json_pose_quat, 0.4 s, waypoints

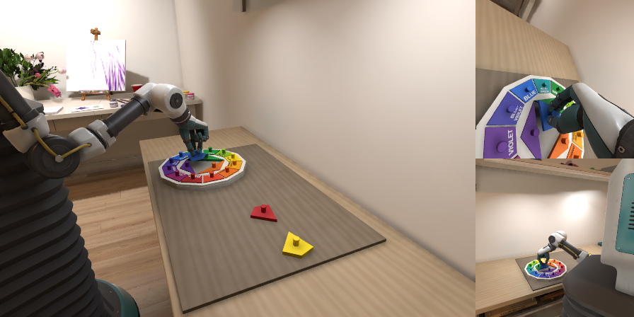R 506 -255 70, 3 -12 -99, 94 35 -1, 5, tips 15 36 125, 24 55 126, 6 56 125, -10 40 63, -22 39 58. Base. Camera -52 -928 407, 70 60 -39, 64 -76 -3
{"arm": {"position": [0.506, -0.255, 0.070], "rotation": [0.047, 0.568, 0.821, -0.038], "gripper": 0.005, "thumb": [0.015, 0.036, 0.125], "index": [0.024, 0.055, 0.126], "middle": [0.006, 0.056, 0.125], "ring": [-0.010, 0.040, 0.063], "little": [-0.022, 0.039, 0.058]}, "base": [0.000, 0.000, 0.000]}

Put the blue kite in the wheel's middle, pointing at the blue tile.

{"arm": {"position": [0.506, -0.256, 0.065], "rotation": [0.046, 0.569, 0.820, -0.036], "gripper": 0.000, "thumb": [0.015, 0.039, 0.123], "index": [0.023, 0.053, 0.125], "ring": [-0.010, 0.041, 0.064], "little": [-0.021, 0.039, 0.058]}}
